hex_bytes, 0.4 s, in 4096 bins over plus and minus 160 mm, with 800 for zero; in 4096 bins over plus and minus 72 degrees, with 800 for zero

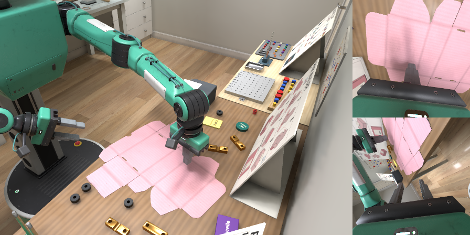R -300 539 587, 80 49 34, -49 87 -8, 44. L 47 587 519, 0 100 0, -73 0 68, 0. Base. Camera 632, 1 63 78, 100 -2 0

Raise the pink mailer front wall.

7E986487189283183E99781A7F384E8067F681AFFF800800800
